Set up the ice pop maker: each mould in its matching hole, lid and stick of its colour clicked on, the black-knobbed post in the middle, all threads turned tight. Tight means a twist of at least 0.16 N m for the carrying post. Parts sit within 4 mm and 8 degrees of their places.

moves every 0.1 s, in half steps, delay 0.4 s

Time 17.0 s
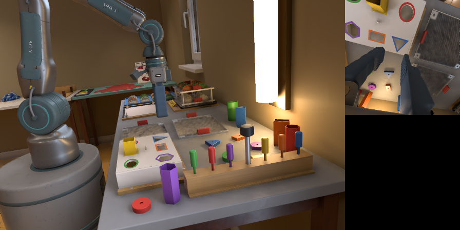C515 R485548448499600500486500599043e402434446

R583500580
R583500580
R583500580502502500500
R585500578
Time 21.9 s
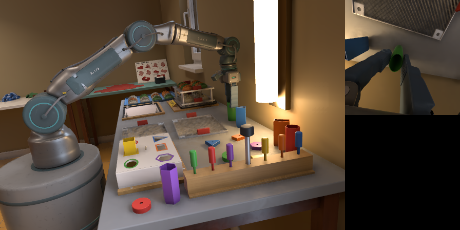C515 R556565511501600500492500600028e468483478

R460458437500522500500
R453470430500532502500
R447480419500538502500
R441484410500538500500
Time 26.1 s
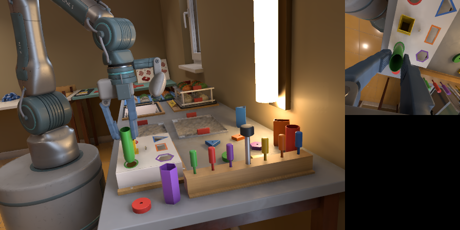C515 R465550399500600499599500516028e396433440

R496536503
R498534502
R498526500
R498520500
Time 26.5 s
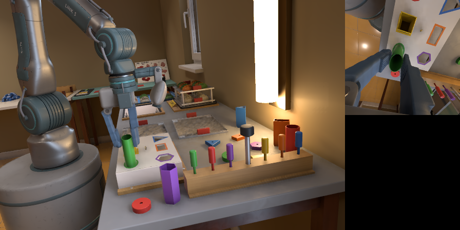C515 R465555399501600499599500516028e399434439

hold
hold
hold
R498498502500500500507
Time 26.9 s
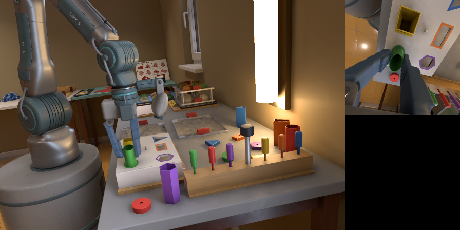C515 R465562399500600499599500516028e403435436

hold
R498498500500500500510
hold
hold
R498498502
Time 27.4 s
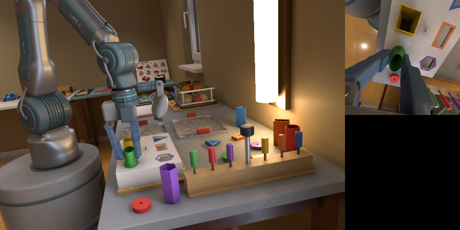C515 R465563399501600499599499516028e404435436

R498490502
R500476502
R506452497
R511428492
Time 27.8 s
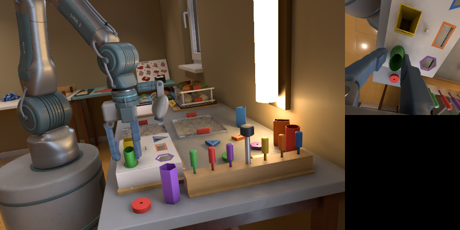C515 R465563399501600499599500516038e404435435

R528428473500500500512
R553450447500498500500
R574476428500496502500
R580490419500494502500
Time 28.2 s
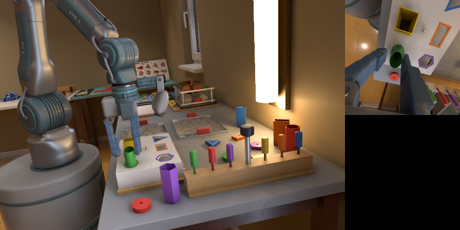C515 R466559399501600499599500516038e402434437

R579498423500494500500
R572504428500494498500
R556510443
R537516462
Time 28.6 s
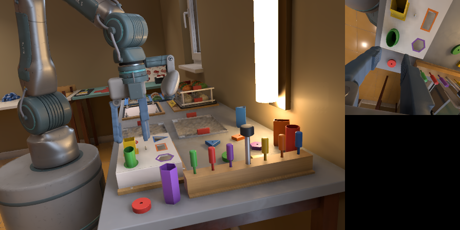C515 R475548390500600499598500518050e406435434

R519514481
hold
R498500500
R496498503500500500500
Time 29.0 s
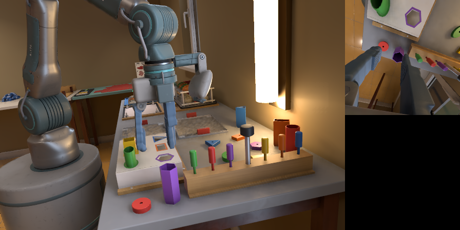C515 R490549375499600500598500521050e421441423

hold
hold
R496510503
R494522503
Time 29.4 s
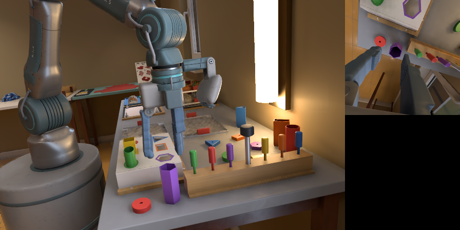C515 R493551373500600500598500521050e423443421

R494536503
R494542503
R496542503
R496536503
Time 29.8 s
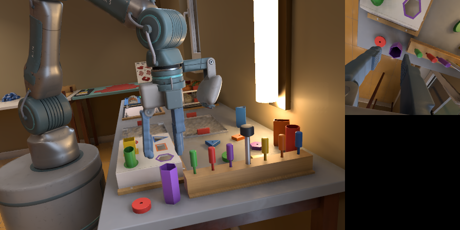C515 R493552373500600500598500521050e424443420

R496526501
R494516501
R494508501
hold
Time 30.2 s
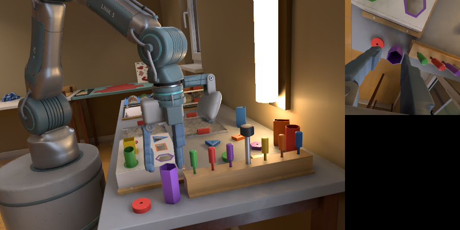C515 R493560373500600500598500521050e427445418

hold
R498496500500500498480
hold
hold
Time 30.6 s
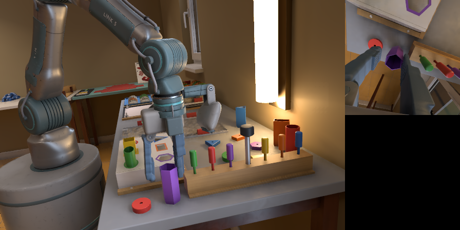C515 R492565373500600500598500521050e428446417

hold
R498494502
R498482502498500500494
R496464503
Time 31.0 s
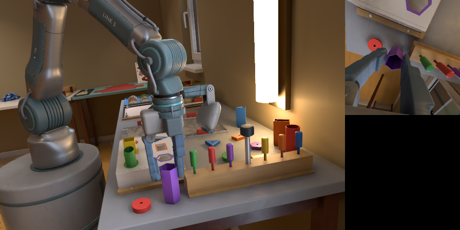C515 R492565373500600500598500521035e428446417

R493440509500500500500
R487422520502498500500
R477424544500488500500
R464438566500476500500
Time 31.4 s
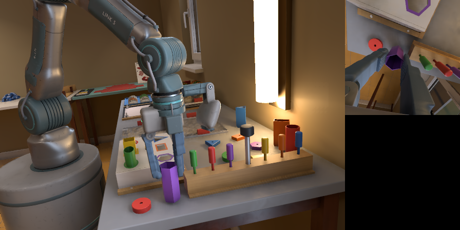C515 R492563373500600499598500521035e427446418

R461460585500468500500
R463476589502466502500
R481488586502464502500
R498490577502464502500
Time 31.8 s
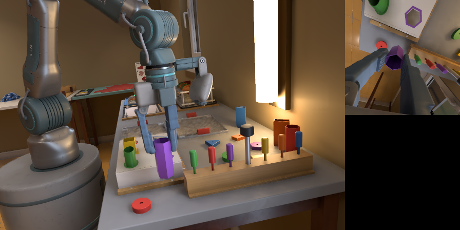C515 R489549379501600499596500526035e420441424

R514496563500466500500
R518502550500470500500
R515512532502480500500
R507518519
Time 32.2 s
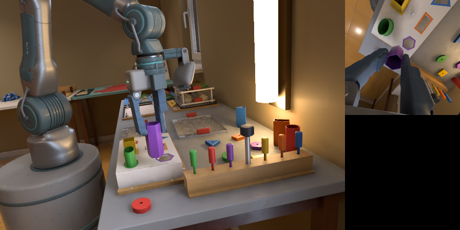C515 R484545396500600499587500549035e409436434

R501514508
hold
hold
hold
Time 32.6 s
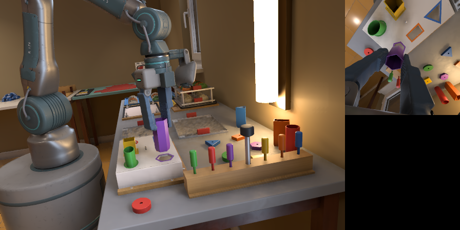C515 R487546405500600499577500564035e410436436

R498510500
R498520498
R498526498
R498524500
R496528503
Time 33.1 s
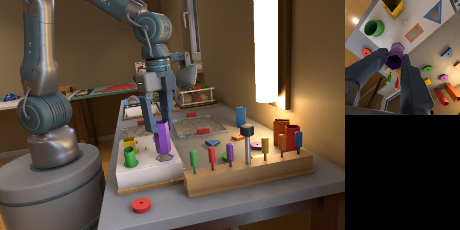C515 R488548406500600500577500564035e411436436

R498532502
R498534500
R498534500
R498528500
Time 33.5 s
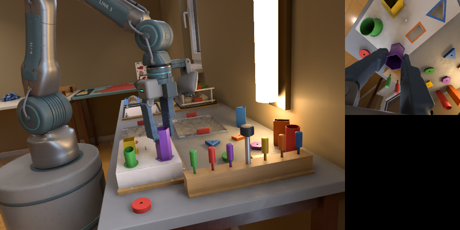C515 R488553405500600500577500564035e414437435

R498520500
hold
R496500503
hold
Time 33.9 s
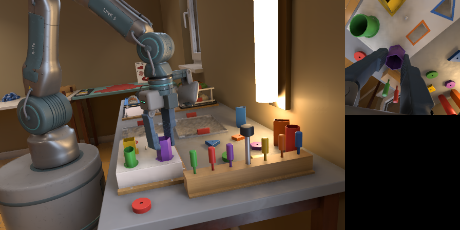C515 R488560405500600500577500564035e417438434

hold
R498498500502500500507
hold
R498498502500500500510
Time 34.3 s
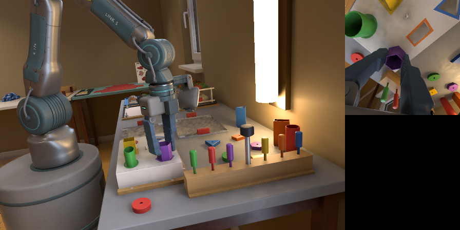C515 R488563405500600500577500564035e419439433

R498498502
R498496502
R500484502
R503468504
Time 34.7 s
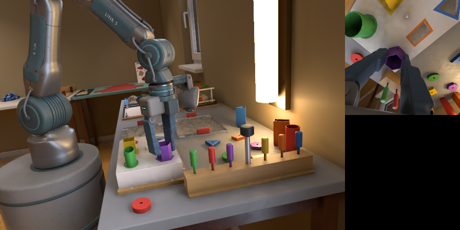C515 R488563405500600501577499564036e419439433

R505442507
R508428513500500500506
R523440531500494500500
R538462549500486500500
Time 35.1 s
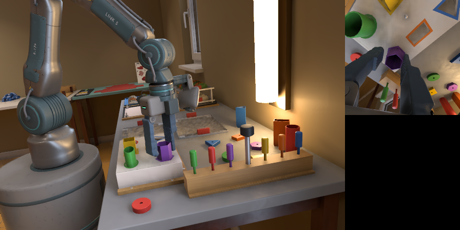C515 R488562406500600500577500564045e419439433

R552482563500476500500
R559488570502468500500
R565494577502464500500
R567496581502466500500
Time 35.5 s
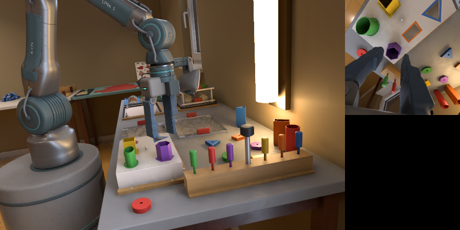C515 R490550408501600500576500565046e414437436

R570498584500468500500
R569498582500468498500
R569496582502468498500
R569496582502468498500
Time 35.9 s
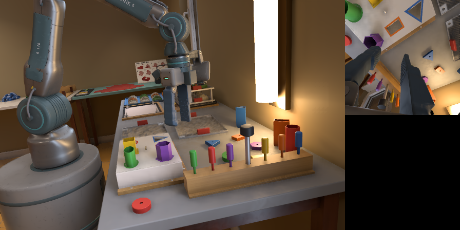C515 R503548422500600500561500579051e421439439

R569498582502470500500
R569498582502470498500
R569498582502468498500
R567496583502468498500
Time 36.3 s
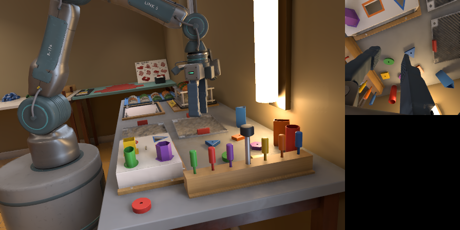C515 R518548439500600500542501591051e432443443

R569498582500468500500
R569498582500468500500
R567500581502466498500
R562500575502466498500
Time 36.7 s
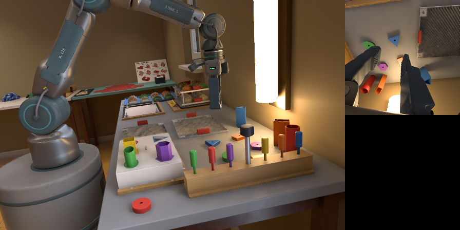C515 R532548455500600500521500598051e443450450

R555504566502470498500
R547508555500478500500
R534514539500488498500
R522516525
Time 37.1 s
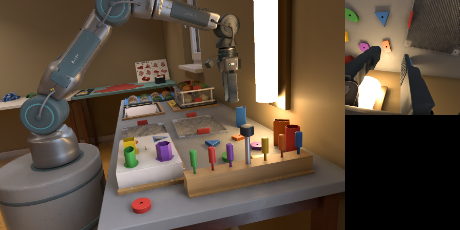C515 R547548472499600500497500600051e456461457

R508510511502498498500
R501502504502500500500
hold
hold
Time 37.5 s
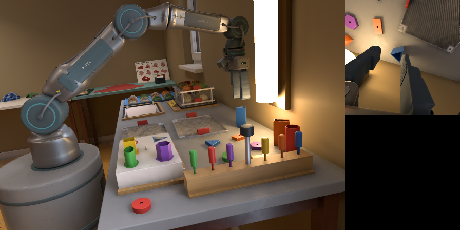C515 R557550484500600499481501598051e465472464

R498508498
R497522496500498500500
R497536494
R497542494502498500500
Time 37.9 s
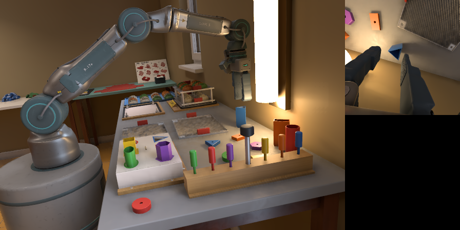C515 R559551485500600500481500598051e467474464

R497540496
R498534498
R498526498
R497518496
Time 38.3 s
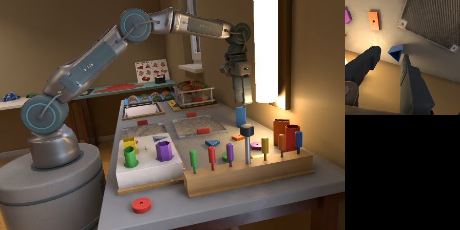C515 R559556485500600500480500598051e467475464

R497508496
hold
hold
R498496500500500498480
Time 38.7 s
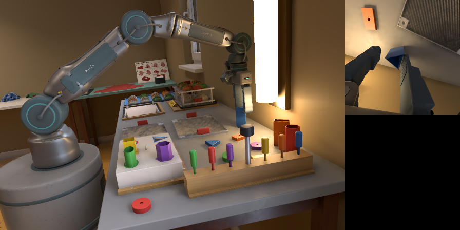C515 R559563484500600501479499598051e468477464

hold
hold
hold
hold
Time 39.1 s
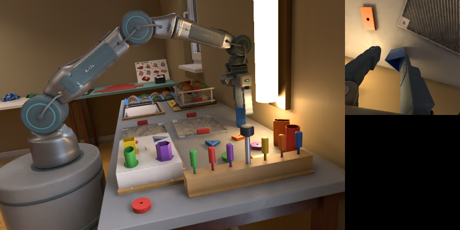C515 R559565484500600501479499598051e469477464

hold
R498496500500500500494
R496482499
R489464496500502500500
R465446483500504500500
R439442471500508500500
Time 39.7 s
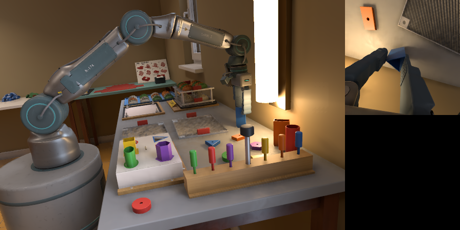C515 R559565484501600501479499598037e468476464

R415450459500516500500
R406464454498522502500
R399476451498522502500
R399482451498522502500
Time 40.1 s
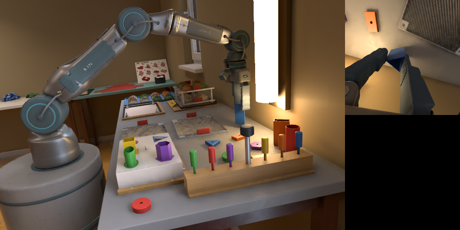C515 R556559483501600501481499598037e465472463

R397484449500522502500
R397484449500520502500
R397484451498520502500
R397482451498520500500
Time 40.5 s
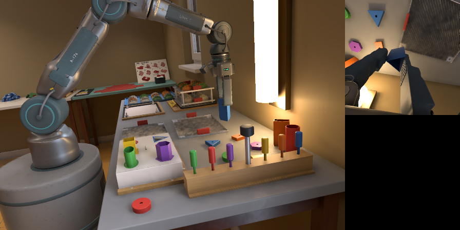C515 R538552474501600501493500600037e450455457

R399484451498520500500
R399484449498520502500
R399484449498522502500
R399486451498522502500
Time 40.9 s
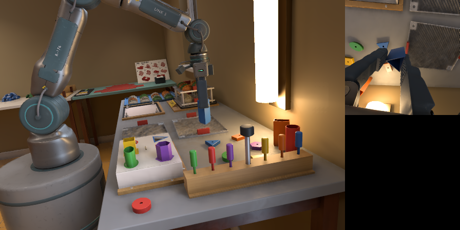C515 R518549463501600501508499600037e432444452

R404492454500520502500
R417500460500518502500
R441508471498512502500
R463514482
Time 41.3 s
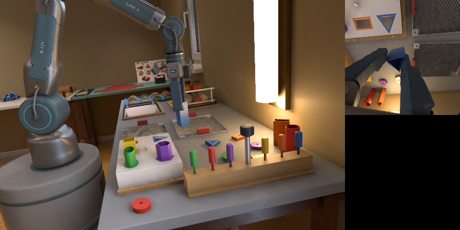C515 R497546453501600500523500597037e413436448

R485512492
R494504499500500500500
R498498500
hold
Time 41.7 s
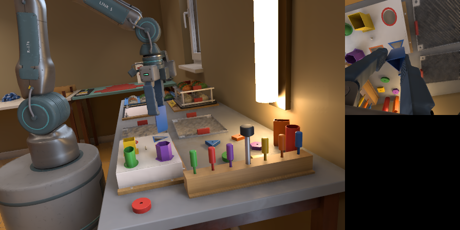C515 R481546445501600500535500594037e399434446

hold
hold
R498508500502500498500
R498518498
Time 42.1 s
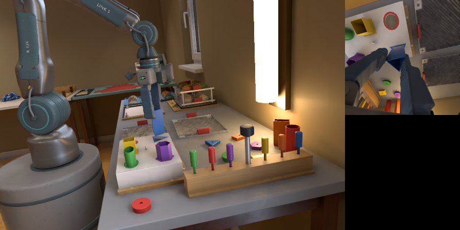C515 R479548444500600500535500594037e398433446

R498524498
R498524498502500500500
R498528500
R498532500
R498536500
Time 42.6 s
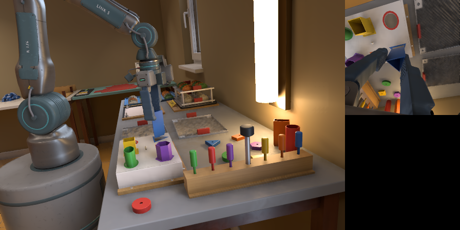C515 R479550444501600501535499594037e399434446

R498534500
R498528500
R498518500
R496508501
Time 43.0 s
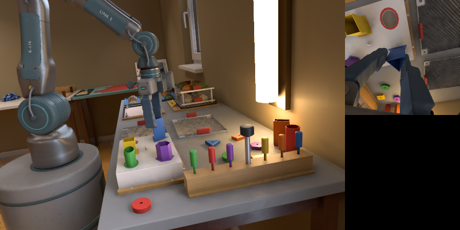C515 R479556444501600501535498594037e403434445

hold
R498498500
hold
R498498500500500500507
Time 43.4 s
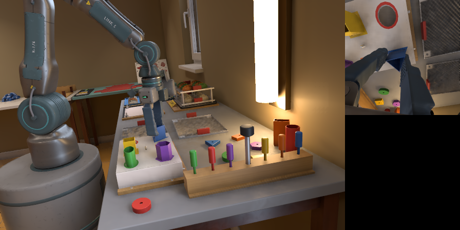C515 R479563444501600501535498594037e408435445

hold
R498498500500500500510
hold
hold
hold
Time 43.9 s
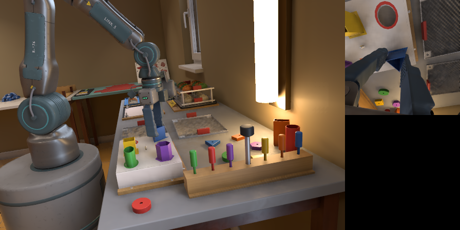C515 R479563444501600501535498594037e408435445

R498496502
R499482504
R501464504
R508442501
R519428495500498498504
R539442488500492498500
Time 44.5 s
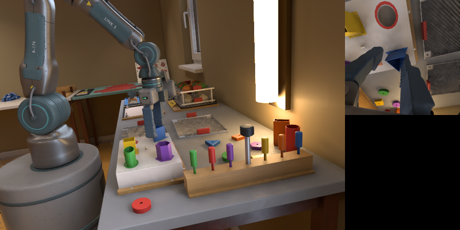C515 R479563444501600501535498594047e408435445

R556466483502482498500
R574486478502472498500
R583492477503466495500
R593494473503462495500
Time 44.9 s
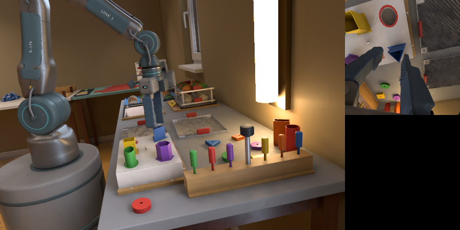C515 R481553444501600501535498594047e402434445

R601496470503460493500
R609498469501460492500
R609498469501462492500
R610496469501462492500
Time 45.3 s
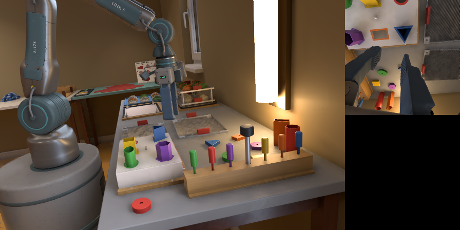C515 R495548440503600503518496598051e412436444

R610496469501462492500
R610498469501462492500
R609498469500462490500
R609498469500460490500
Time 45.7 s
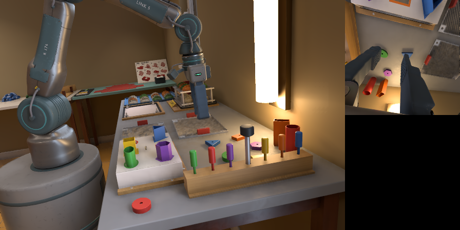C515 R517548434505600506490495599051e429442440

R607496469500460490500
R599498472500462490500
R589500476498464490500
R576502480498468490500
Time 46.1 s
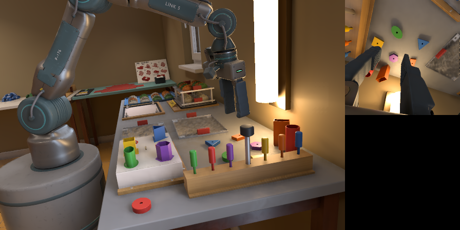C515 R540548427508599509463495593051e446453436

R566506484499474492500
R548512486499486494500
R533516491
R516510496
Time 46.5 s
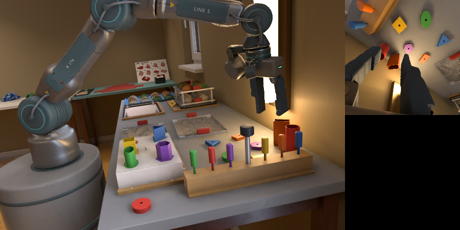C515 R561548421510599512439497579051e462468431

hold
hold
hold
R496510501
